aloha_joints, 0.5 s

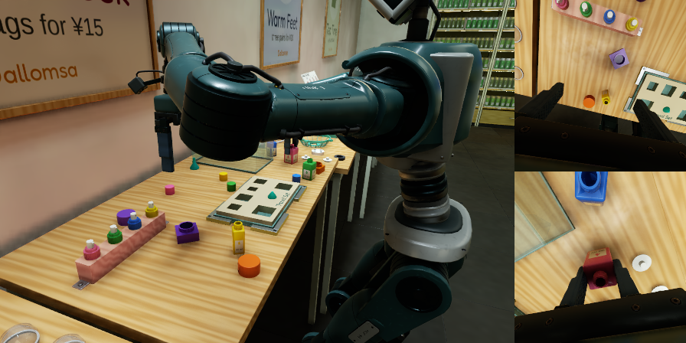R joints 85 66 -99 106 -96 78 -128, 428 -323 900, 0 0 -100, -18 -98 0, 39. L joints 102 73 -86 116 -80 103 -127, 380 332 1074, 0 2 -100, 16 -99 -2, 110. Torso joints 414. Base. Camera -37 808 1283, 44 -82 -36, -88 -48 1
[1.782, 1.268, -1.497, 2.023, -1.401, 1.803, -2.211, 1.00, 1.481, 1.145, -1.720, 1.857, -1.670, 1.357, -2.234, 0.36, 0.414, 0.000, 0.000, 0.000]

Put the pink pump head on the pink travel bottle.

[1.728, 1.273, -1.522, 1.867, -1.477, 1.762, -2.143, 0.59, 1.530, 1.102, -1.675, 1.916, -1.633, 1.440, -2.170, 0.31, 0.414, 0.000, 0.000, 0.000]
